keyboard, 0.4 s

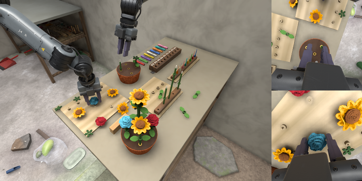R -217 560 489, -1 100 -1, -95 -1 -32, 46. L -70 393 655, -21 95 -22, -81 -5 59, 24. Base. Camera 601, -1 71 70, 100 2 0

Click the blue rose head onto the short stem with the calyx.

R> d33 r45 w33 x9 L> d57 r3 s73 i7 q11 z3
